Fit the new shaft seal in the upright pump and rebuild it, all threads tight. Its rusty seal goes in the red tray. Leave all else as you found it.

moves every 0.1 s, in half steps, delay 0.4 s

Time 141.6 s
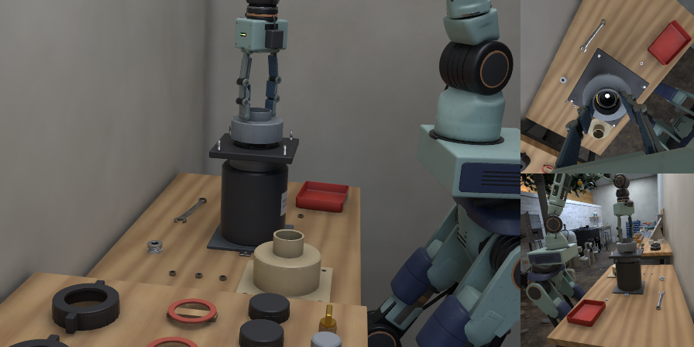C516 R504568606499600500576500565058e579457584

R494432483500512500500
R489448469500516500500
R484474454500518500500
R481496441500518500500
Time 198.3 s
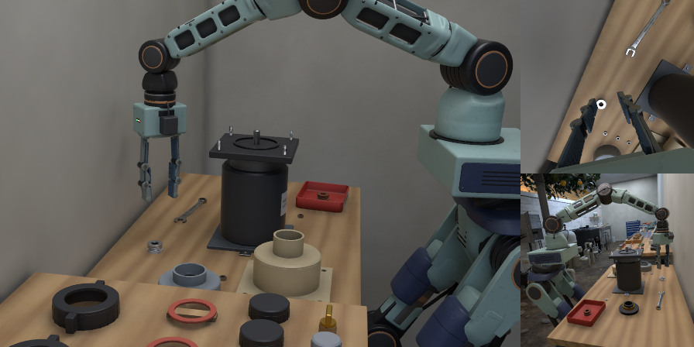C516 R454614592500600500583500555048e532506574

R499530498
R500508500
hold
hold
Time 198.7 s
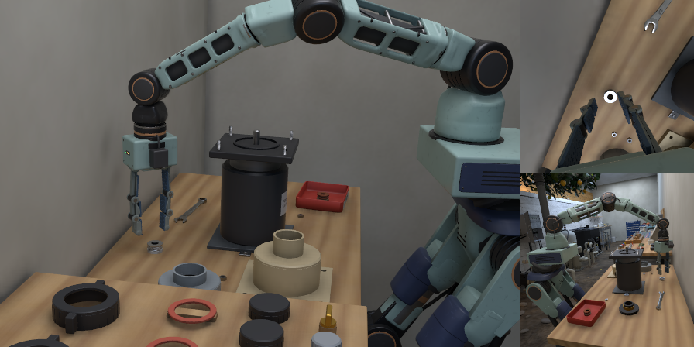C516 R452628582500600500583500555048e529517569

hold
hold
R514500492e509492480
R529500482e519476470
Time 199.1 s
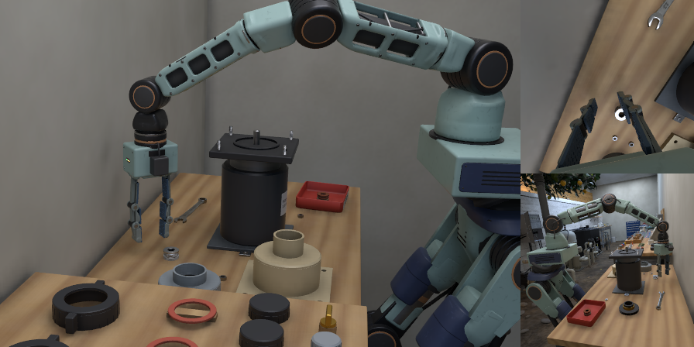C516 R452630581500600499583500555048e529519569

R542500473e523466468
R547500469e525464468
R543500474e524468474
R533500480e519476481
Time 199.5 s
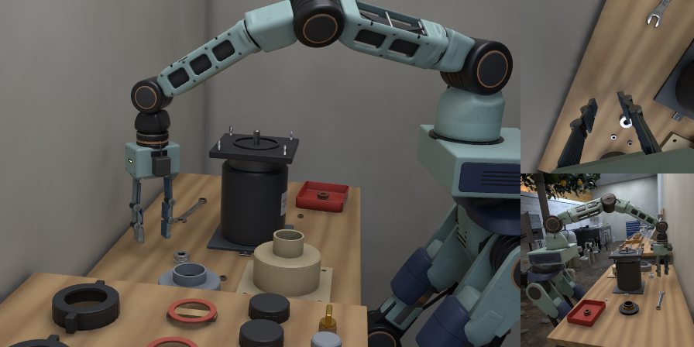C516 R454630580500600499583501555048e529518568

R517500490
hold
hold
R510500494
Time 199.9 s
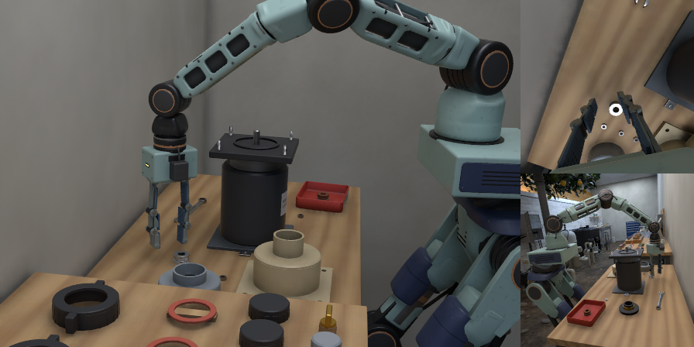C516 R463630574499600499583501555048e534511561

R521500485
R524498478501500502500
R520498483
R513500490
